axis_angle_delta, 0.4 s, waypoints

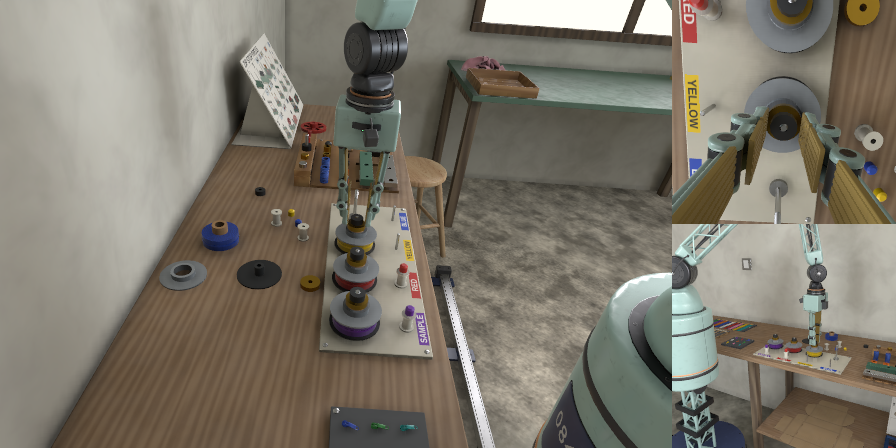R 387 -524 98, 1 0 -100, 100 -7 1, 35. Base. Camera 435 312 610, 0 -84 -55, -100 -4 6

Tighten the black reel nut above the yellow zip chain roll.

position: 0.0 0.0 0.0; rotation: 0.00 0.00 -1.00 4.4; gripper: 1.8
base: 0.0 0.1 0.0
